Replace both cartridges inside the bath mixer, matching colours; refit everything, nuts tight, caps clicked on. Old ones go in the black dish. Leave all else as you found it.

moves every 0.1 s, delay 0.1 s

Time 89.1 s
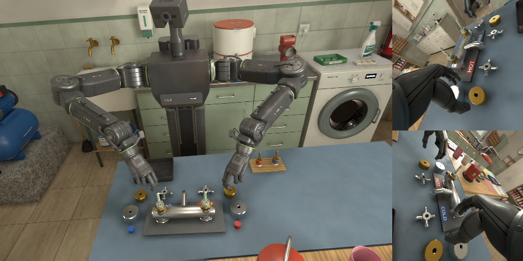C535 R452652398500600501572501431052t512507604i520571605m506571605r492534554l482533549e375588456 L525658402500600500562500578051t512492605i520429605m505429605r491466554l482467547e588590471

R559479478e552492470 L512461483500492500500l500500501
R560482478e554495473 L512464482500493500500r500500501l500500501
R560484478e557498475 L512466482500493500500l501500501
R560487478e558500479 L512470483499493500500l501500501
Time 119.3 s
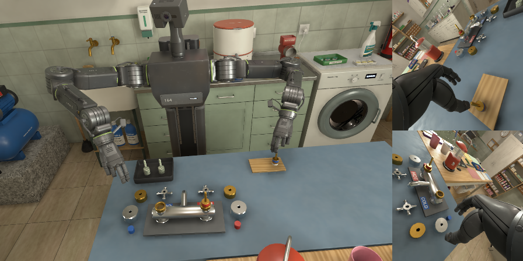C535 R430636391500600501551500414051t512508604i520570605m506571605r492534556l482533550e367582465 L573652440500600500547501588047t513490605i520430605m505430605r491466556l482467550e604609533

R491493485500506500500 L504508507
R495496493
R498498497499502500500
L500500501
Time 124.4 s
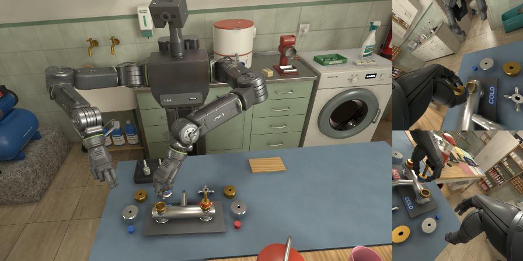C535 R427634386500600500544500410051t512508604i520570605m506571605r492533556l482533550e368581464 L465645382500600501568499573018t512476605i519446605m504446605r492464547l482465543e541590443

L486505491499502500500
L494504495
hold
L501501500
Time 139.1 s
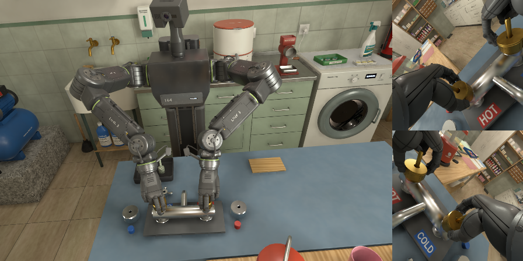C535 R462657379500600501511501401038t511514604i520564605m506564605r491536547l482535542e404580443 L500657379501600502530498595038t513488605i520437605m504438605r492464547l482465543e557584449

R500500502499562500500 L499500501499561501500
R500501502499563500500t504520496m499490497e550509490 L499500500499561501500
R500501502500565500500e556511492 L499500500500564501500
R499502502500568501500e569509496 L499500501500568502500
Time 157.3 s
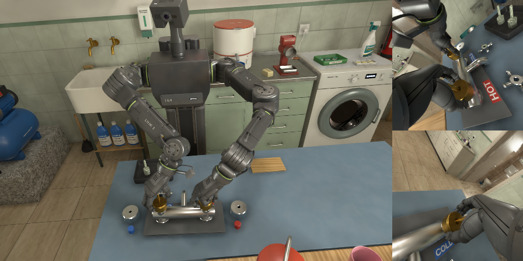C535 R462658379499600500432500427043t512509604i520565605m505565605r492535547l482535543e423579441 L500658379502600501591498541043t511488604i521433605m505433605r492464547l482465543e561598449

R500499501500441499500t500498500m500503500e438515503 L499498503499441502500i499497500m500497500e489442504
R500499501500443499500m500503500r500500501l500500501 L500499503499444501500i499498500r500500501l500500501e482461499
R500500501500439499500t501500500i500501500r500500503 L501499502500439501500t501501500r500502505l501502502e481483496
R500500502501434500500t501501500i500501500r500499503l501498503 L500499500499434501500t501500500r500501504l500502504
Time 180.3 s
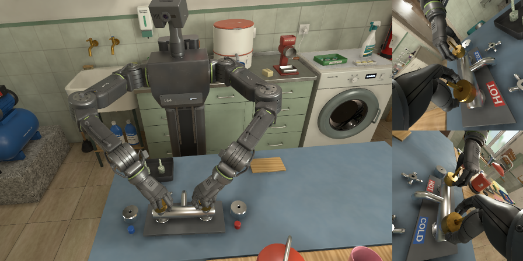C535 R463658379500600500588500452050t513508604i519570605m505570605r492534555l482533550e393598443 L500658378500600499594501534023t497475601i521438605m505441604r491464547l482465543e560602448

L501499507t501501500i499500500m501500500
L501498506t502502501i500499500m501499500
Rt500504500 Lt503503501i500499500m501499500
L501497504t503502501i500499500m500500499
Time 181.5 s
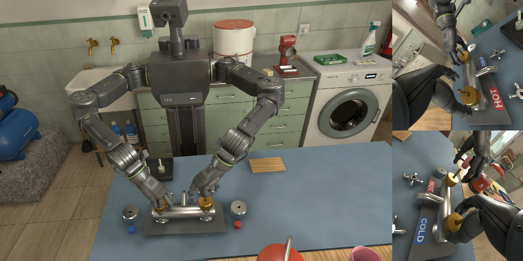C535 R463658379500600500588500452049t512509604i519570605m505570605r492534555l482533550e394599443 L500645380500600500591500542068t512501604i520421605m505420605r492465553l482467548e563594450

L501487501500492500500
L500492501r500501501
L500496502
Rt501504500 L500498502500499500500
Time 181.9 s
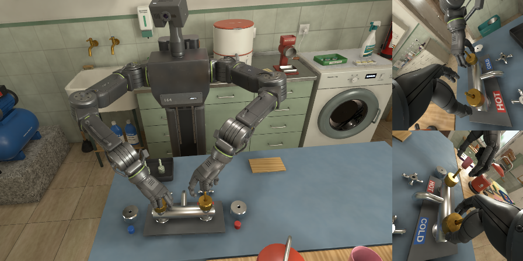C535 R463658379500600500588500452049t512509604i519570605m505570605r492534555l482533550e394599443 L500641380500600500587500550066t512500604i520421605m505421605r492466555l482467550e563592450

hold
hold
hold
Rt501505500 L501497501t500501500i500499500m500499500
L501494501500498500500
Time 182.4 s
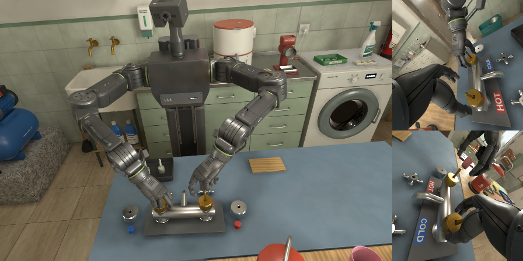C535 R463658379500600500588500452049t512509604i519570605m505570605r492534555l482533550e394599443 L500641380500600500586500550066t512500604i520421605m505421605r492467555l482467550e564592450

L501491501500489500500e501486504
L500490502500477500500
L500496502499467500500
Rt501505500 L500503502499463500500
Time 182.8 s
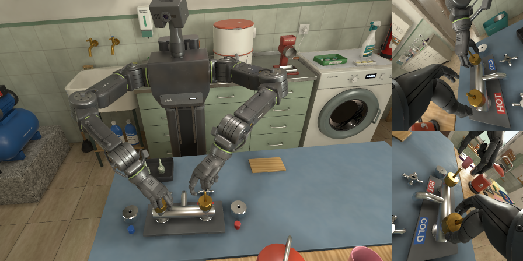C535 R463658379500600500588500452049t513509604i519570605m505570605r492534555l482533550e394599443 L500638380500600500578500563068t512501604i520420605m505420605r492467555l482467550e564585452

L501507501499468501500
L500507501500476501500
L500504501500486501500
L500502501500493500500
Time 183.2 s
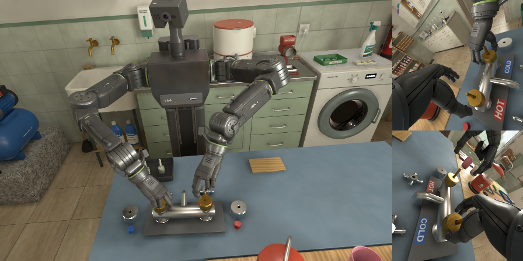C535 R463658379500600500588500452049t513509605i519570605m505570605r492534555l482533550e394599443 L500640380500600499554501584068t512501604i520420605m505420605r492467555l482467550e563580453

hold
hold
hold
L501505502t500496500i500502500m500503500
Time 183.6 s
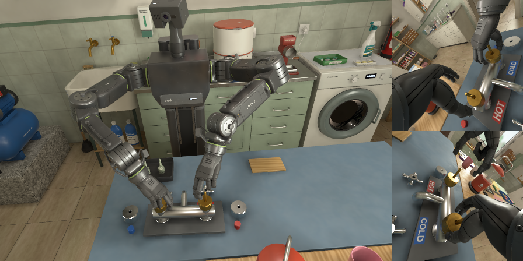C535 R463658379500600500588500452049t513509605i519570605m505570605r492534555l482533550e394599443 L500641380500600499548500588068t512501604i520420605m505420605r492467555l482467550e562579453

L501513502t500494500i500505500m500505500
L500525502t500494500m500505500e496509495
L500535501t500494500i500504500m500505500e494513493
L500538502t500494500i500505500m500505500
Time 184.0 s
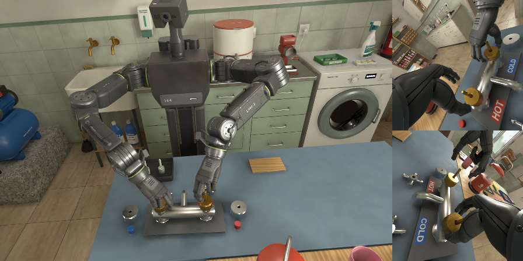C535 R463658379500600500588500452049t513509605i519570605m505570605r492534555l482533550e394599443 L500646380500600500548500588058t512495604i520425605m505425605r492467555l482467550e562580452

L500535501t500495500m500505500
L501525502t500495500i500505500m500505500
L501517501t500495500i500505500m500505500
Li500505500m500505500
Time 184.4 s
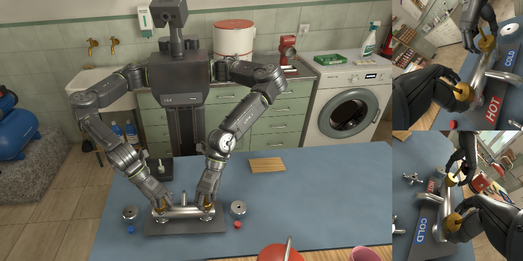C535 R463658379500600500588500452049t513509605i519570605m505570605r492534555l482533550e394599443 L500657380500600500549500587044t512488604i520431605m505432605r492467555l482467550e561586450

L500504501t500496500i500505500m500505500
Lt500501500i500505500m500505500
Lt501495500i500503500m500502500
Lt502480497i499509499m500508498r500499498l500500498
Lt503466490i499515497m500514495r500500497l501500498
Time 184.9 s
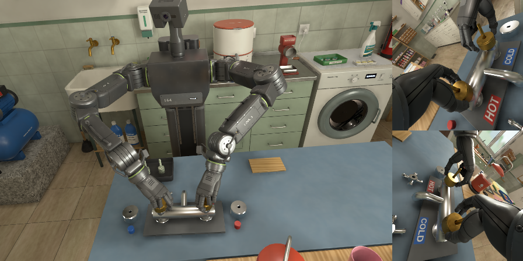C535 R463658379500600500588500452049t513509605i519570605m505570605r492534555l482533550e394599443 L500658380500600499548500587040t512488604i520435606m505436605r492466555l482467550e561586450

Lt504463487i498517496m500517494
Lt504463487i498520495m499519494r500500498l501499498
L500499501500502500500r500500498l501500498
L500499501500507500500r500500498l500500498
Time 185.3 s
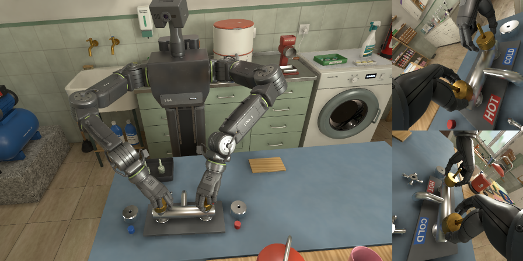C535 R463658379500600500588500452049t513509605i519570605m505570605r492534555l482533550e394599443 L500658380500600500548500587037t512485604i520435605m505436605r492466553l483467548e561586450

L501500501500511500500t505463486r500500498l500500498
L501500501500514500500t504466488i498517496m501517494r500500498l500500498
Rt501504499 L500500501500513500500t502473492i498514497m501513496r500500498
Lt500470490i498516496m501514495r500499498l500499498
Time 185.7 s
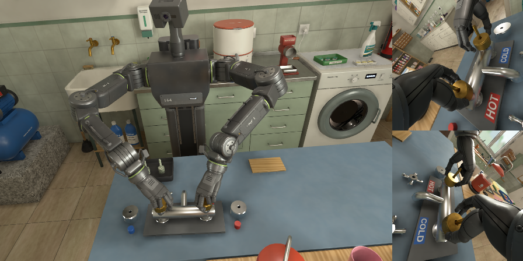C535 R463658379500600500588500452049t513509605i519570605m505570605r492534555l482533550e394599443 L500658380500600500559500581037t515486605i520436605m504437605r492466550l482467545e562589450

Lt499466488i498518495m501516494
Rt501505500 Lt499463486i499520495m501517494
Lt498463486r500499499l500499499
hold
L499499502500501500500t497463486
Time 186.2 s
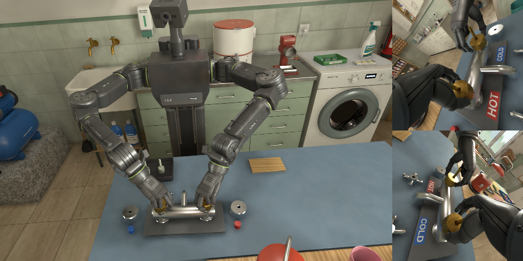C535 R463658379500600500588500452049t513509604i519570605m505570605r492534555l482533550e394599443 L500658380500600500562500578036t516486605i521436605m505437605r492465547l482465543e563590450

L499499502500504500500
L499499502500507500500
L499500502500510500500
L500500502500510501500
Rt501506500 L499499502500508501500t495463486r499499499
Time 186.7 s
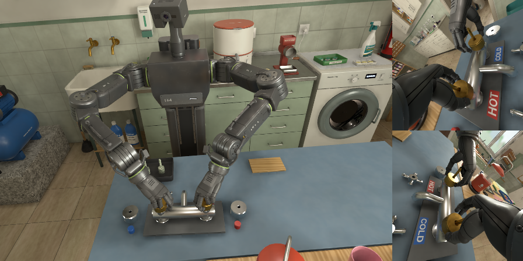C535 R463658379500600500588500452049t513509604i519570605m505570605r492534555l482533550e394599443 L500658379500600500567500574036t517486605i521436605m504437605r492465547l482465543e563592450

hold
hold
Lt493463486i498519495
hold
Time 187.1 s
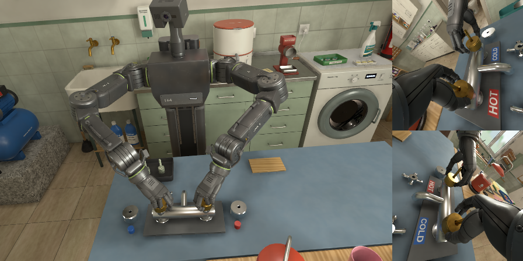C535 R463658379500600500588500452049t513509604i519570605m505570605r492534555l482533550e394599443 L500658379500600500570500571036t517486605i520436605m504437605r491464547l482465543e564593450

hold
Rt501500501i500505500m500505500 L499500502t495480496i499510499m501509498
R501500501t501494501i500509500m500510500 Lt501500500i500501500m500501500
Rt501492501 Lt500501500i500499500m500499500
R500498501t500492500m500505500 L499499502t499501500i500498500m500498500
R499491502 L500494502t499501500i500498500m500498500
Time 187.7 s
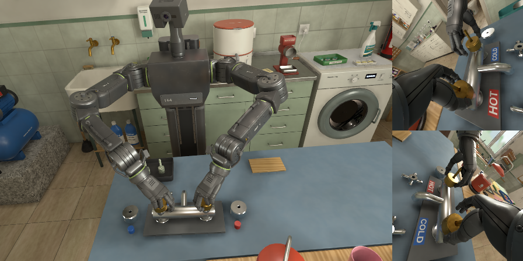C535 R464658379500600500588500452066t513501605i520579605m505579605r492534555l482533550e394599443 L500658379499600500571500570041t518488605i521434605m504435605r491464547l482465543e563594450

R499482502t499498499 L500487502t499502500i500497500m500498500e498492500
R498468502500502500500 L500477502t498508499i500492500m501492500r500501503l500501503e499488501
R496456502500504500500 L501470502t497511500i500488500m501487500
R490451503500506500500e492472507 L507470503t497511500i499489500m501488500r500502506l501502505
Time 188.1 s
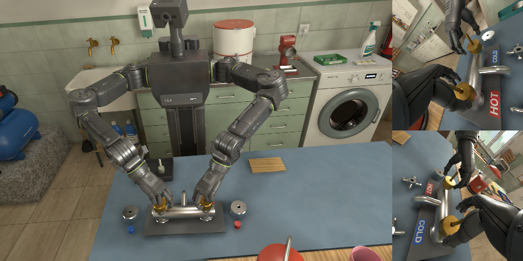C535 R463649379500600500587500450068t513499605i520579605m505580605r492534555l482533550e393595444 L500653380499600500571500570056t516495604i521426606m505427605r491465549l481466545e564590451

R484456504500507500500 L516477504500499499500t497506500i499495500r500501503
R473475506500507500500 L529491506l500500502
R465497507500507500500 L540504508r500500502l500500501
R458521507500507500500 L547517509500499500500r500501502l500500502
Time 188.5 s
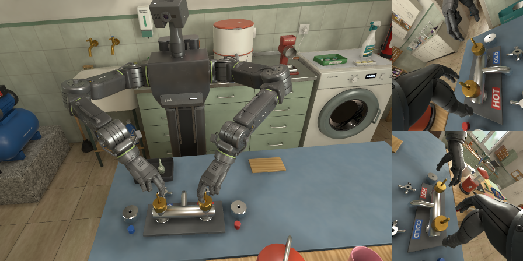C535 R455639380500600500583500444068t513499604i520579605m505580605r492534555l482533550e386588448 L508648381500600500571500571068t513501605i520421606m505420605r491466553l482467548e570589455

R457538507500507500500 L548524509r500500502e528516517
R459547507501507500500 L544528508r500500502e523516515
R464548507500507500500 L537529508500499500500
R470543506500507500500 L528527507
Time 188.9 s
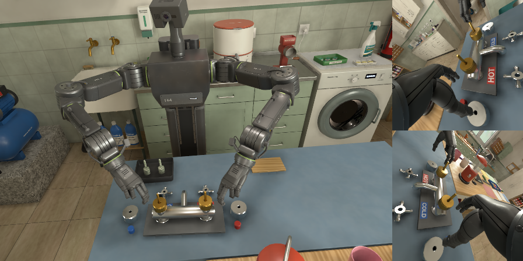C535 R443651382500600500578500438068t513499604i520579605m505580605r492534555l482533550e379593452 L521655384500600500570500571068t513501604i520421606m505420605r491466555l482467550e577592459

R477536506500507500500e491512506 L520524505
R484526504500506500500 L513518503
R489516503 L507512502
R494508502500502500500 L503506501
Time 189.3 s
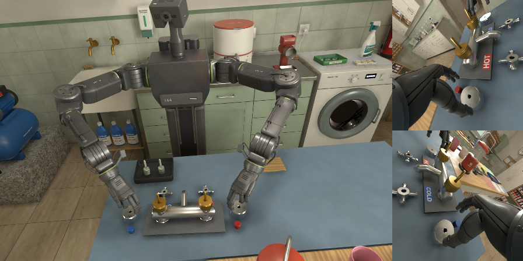C535 R436663383500600500573500432068t513499604i519579605m505580605r492534555l482533550e375597455 L528663385500600500570500572068t513501604i520421606m505420605r491466555l482467550e581597462

hold
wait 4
R500499500
hold
R500500500
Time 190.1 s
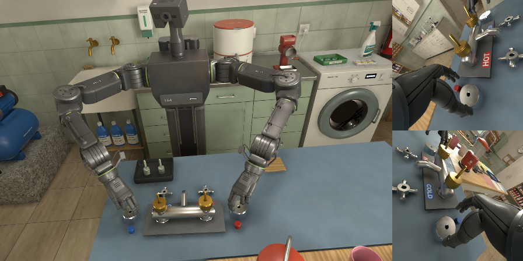C535 R434664383500600500573500431068t513499604i519579605m505580605r492534555l482533550e374598455 L528664385500600500570500572068t513501604i520421606m505420605r491466555l482467550e581598462

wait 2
R500499501
hold
R500500501 L500500502t499498500i500501500m500502500
R499506502 L499506502t500495501
R498514503 L499514501t500482501i500507501m500508500r500500498l501500498
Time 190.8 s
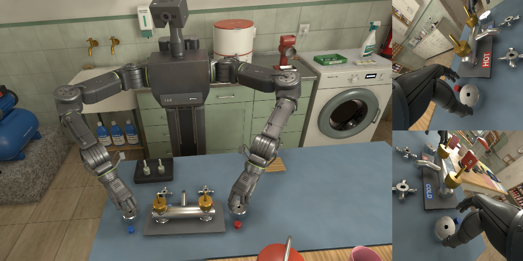C535 R434664383500600500573500431068t513499604i519579605m505580605r492534555l482533550e374598455 L528664385500600500570500572066t513500605i520421606m505421605r491466555l482467550e581598462

R498523503 L499523501t500498500i500499500m500501500r501500500l501500500
R499528502 L499528500t500490499i500505500m500506499r500500499l500500499
R500525501 L499525501t500509499i500498499m500497500r500500501l500500501e494511495
R500517501 L499517501
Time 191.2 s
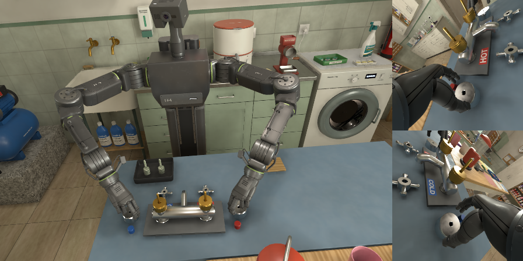C535 R434672383500600500573500431068t513499604i519579605m505580605r492534555l482533550e375603454 L528672385500600500570500572052t513490605i520425606m505427605r492466555l482467549e580602461

R500508501 L500508501500499500500m500496500
hold
hold
hold
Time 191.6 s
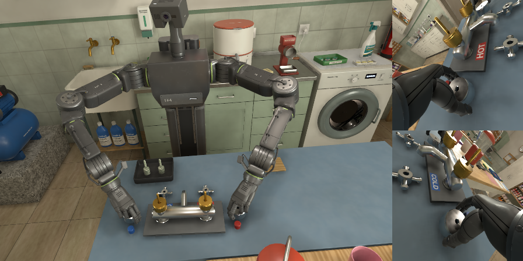C535 R434675383500600500573500431068t513499604i519579605m505580605r492534555l482533550e375604454 L528675385500600500569500572064t513499605i520422605m505422605r492466555l482467550e579603460

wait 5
R500500501t500505500i500495500m500495500 Lt500495500i500505500m500505500
R500501501 L500500501
Rt500505500i500495500m500495500 Li500505500m500505500
Rt500505500i500495500m500495500 L499501501t500496500i500505500m500505500
R500500501t500505500i500495500m500495500 Lt500496500i500505500m500505500
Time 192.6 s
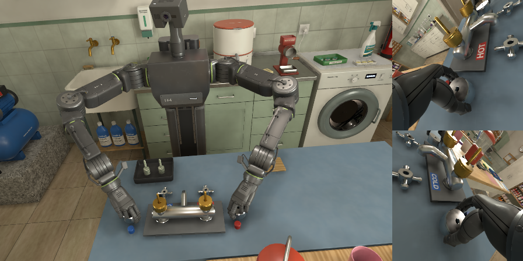C535 R434676383500600500573500431058t513504604i519574605m505574605r492534555l482533550e375604454 L528675385500600500569500572054t513495605i520428605m505427605r492466555l482467550e579603460

Rt500505500i500495500m500495500 Lt500496500i500505500m500505500
Rt499500500i500499500m500495500 Lt500498500i500501500m500501500
Rt500501500m500499500 Lt500491500i500503500m500502500r500500499l500500499
Rt500508500i500497500m500498500 Lt500485499i500505500m500505499r500500497l500500498
Rt501515499i500494500m500496499r500500498l500500498 Lt501484499i499507500m500506499l501500498
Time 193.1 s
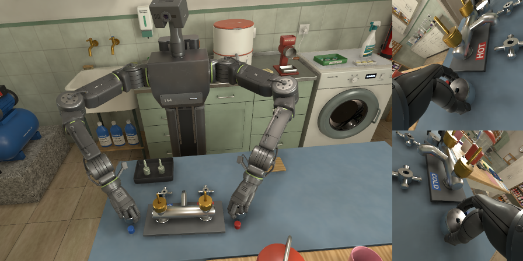C535 R434676383500600500573500431052t512505604i520570605m505569605r492534555l482533550e376604454 L528676385500600500569500572051t513493605i520430605m505430605r492466555l482467550e579603460

R500495501t501517499i500492500m500493499 L500496501t501484498i499509499m500508498l501500498
R500488501r500500498 L500489501r500500498l501499498
R502474501t501516498i499491499m500492498r500500498l501500498 L498474501m500508499r500500498
R506458501r500500498e500478500 L494458500r500500498l500500498e502491501
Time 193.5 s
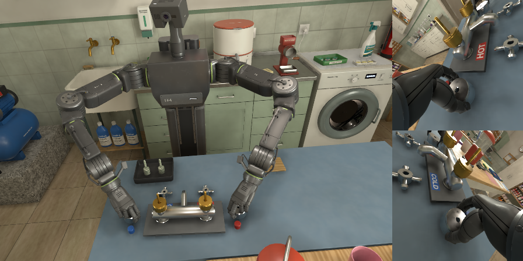C535 R434674383500600500573500431049t513508605i520570606m505570605r492534553l482533548e375603454 L528674385500600500569500572049t513492605i520431605m505431605r492466552l483467547e579602461

R514446500r500500498l500500498 L486445499e497473499
R524439498500501500500 L477439498r500500498l500500498e490468494
R534439495m500493499r500500498l500500498 L467439496
R541442494 L460442495
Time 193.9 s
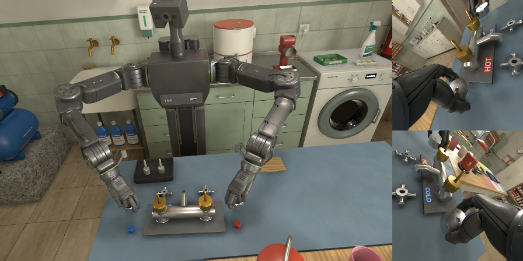C535 R438659383500600500572500431049t513508604i520569605m505569605r492534551l482533546e376595454 L524659384500600500569500572049t513492604i520431605m505431605r492467550l482467545e579595461

R545448493 L455448494r500499499l500499499
R546455493r500501498l500501498 L455455494
R543465494 L457465494e470482485
R537477495 L463477495r500499499l500499499e472486487
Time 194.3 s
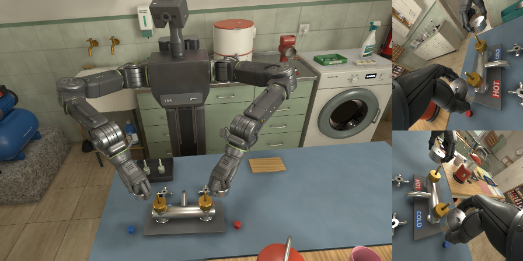C535 R454640380500600500572500431049t513508604i520569605m505569605r492535549l482534544e387586449 L509640381500600500569500572049t513492604i520431605m505431605r492466548l482466544e569585455

R528489497 L472489497
R517499499r500501499l500501500 L483499499
R508504500 L492504500
Lr499499499
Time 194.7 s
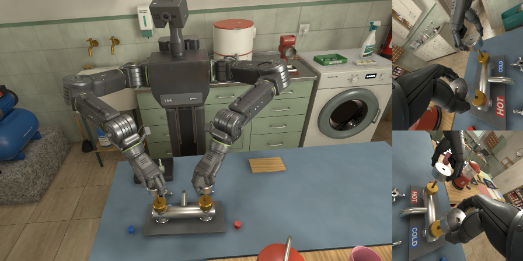C535 R462636379500600500572500431049t513508604i520569605m505569605r492535548l482534543e392584446 L500636380500600500569500572049t513492604i520431605m505431605r492465547l482465543e564582453

hold
hold
hold
R499506502 L501505502
R498513503 L501512503
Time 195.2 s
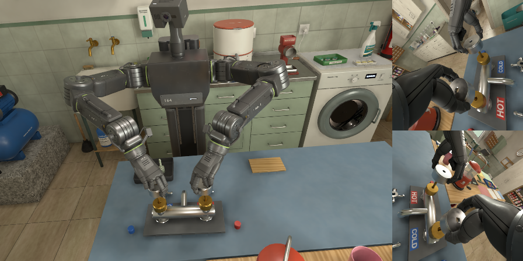C535 R463637378500600500572500431049t513508604i520569605m505569605r492536547l482535543e392585446 L499637379500600500569500572049t513492604i520431605m505431605r491464547l482465543e564583452

R497521503e501506498 L501521503
R497525503e501507498 L501525503
R499523502e502510497 L500524503
R500519502e502510497 L500518502
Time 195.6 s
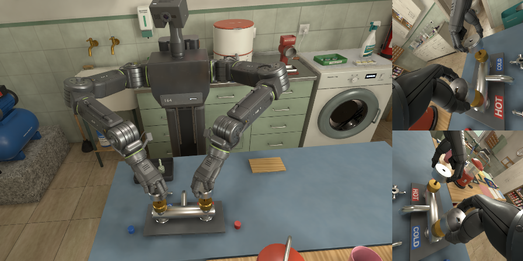C535 R462644379500600500572500431049t513508604i520569605m505569605r492536547l482535543e392587446 L500644380500600500569500572049t513492604i520431605m505431605r491464547l482465543e564586452

R500513502 L500513502
R500508502 L500509501
R500505502
hold
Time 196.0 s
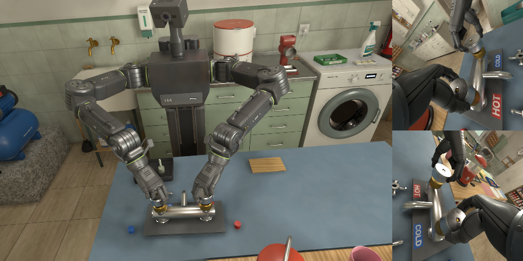C535 R462649379500600500572500431049t513508604i520569605m505569605r492536547l482535543e392589445 L500649380500600500569500572049t513492604i520431605m505431605r491464547l482465543e564587451

hold
L500499502
hold
hold
R500505501 L500505501
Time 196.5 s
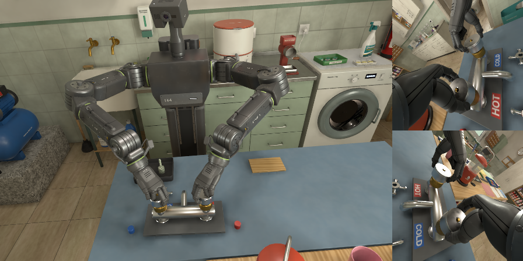C535 R462650379500600500572500431049t513508604i520569605m505569605r492536547l482535543e392589445 L500649380500600500569500572049t513492604i520431605m505431605r491464547l482465543e564588451

R500512501 L500512501
R500519501 L500519501
R500521501 L500522502
R500518502 L500518502
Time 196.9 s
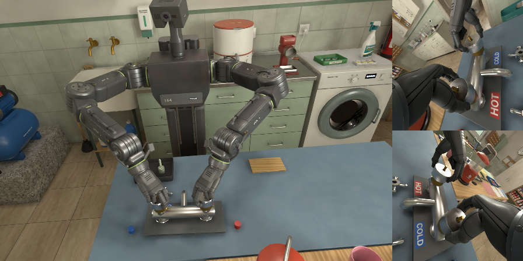C535 R462655379500600500572500431049t513508604i520569605m505569605r492536547l482535543e392592445 L500655380500600500569500572049t513492604i520431605m505431605r491464547l482465543e563591451

R500513502 L500513502
R500507502 L500506501
Lt502484498
hold
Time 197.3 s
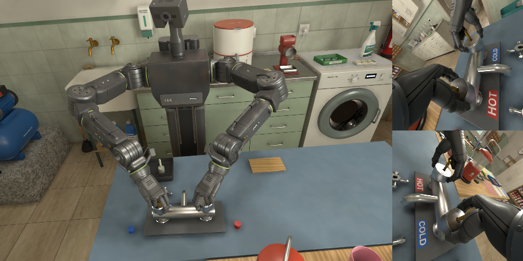C535 R462658379500600500572500431049t513508604i520569605m505569605r492536547l482535543e393594444 L500658380500600500569500572049t513492604i520431605m505431605r491464547l482465543e563592450

hold
R500501501t501508500i500496500m500496500 L500501501t500492500i500504500m500504500
Rt500501500i500500501m500499500 Lt499500500i500501500m500500501
Rt500499500i500501500m500501500 L500500502t499501500i500499500m500499500
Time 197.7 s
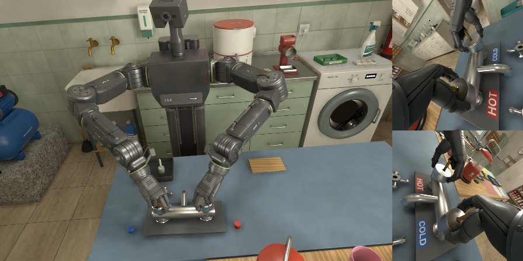C535 R462658379500600500572500431050t513507604i520570606m505570605r492536547l482535543e393594444 L500658380500600500569500572050t513493605i520431605m505430606r491464547l482465543e563593450

R500499501t500499500i500501500m500502500 L500498502t500501500i500498500m500498500
R500492501t500498500i500502500m500502500 L500492501t500502500i500498500m500498499
R500483501t500497500i500503500m500503500 L500484501t500502500i500497500m500497500e499491501
R500472503500497500500t500492500i500508500m500508500r500500501l500499502 L500474502500502500500t500507500i500492500m500492500r500501503l500502502
